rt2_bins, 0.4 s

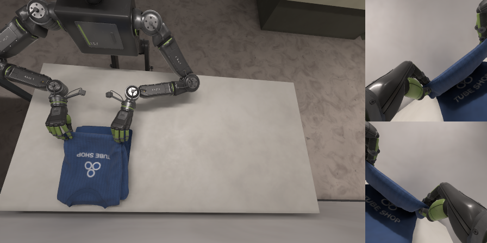R 514 -144 941, 70 14 -70, 69 13 71, 4, tips 18 32 125, 23 51 126, 3 50 126, -13 48 122, -28 49 110. L 523 69 943, 69 -15 -71, -69 18 -70, 3, tips 11 -33 125, 20 -49 125, 3 -52 127, -13 -47 122, -28 -49 109. Base. Camera 689 292 1740, -31 10 -95, 1 100 10

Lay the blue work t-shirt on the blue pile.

0 113 128 110 128 128 128 255 128 128 128 128 128 128 128 128 128 128 128 128 128 128 128 112 128 110 128 128 128 255 128 128 128 128 128 128 128 128 128 128 128 128 128 128 128 128 128 128
